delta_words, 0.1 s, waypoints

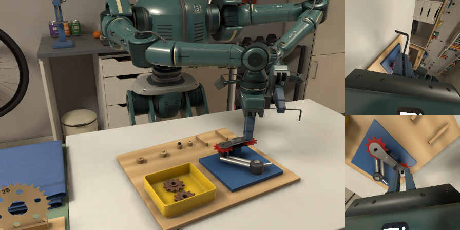R 199 384 734, -1 100 0, 11 0 99, 14. L 308 345 814, -8 49 -87, -4 -87 -49, 3. Base. Camera 1271, 0 41 91, 100 1 0

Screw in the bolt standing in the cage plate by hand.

R left 5 up 13 away 2 ccw 1 L right 0 close 3 B500500500
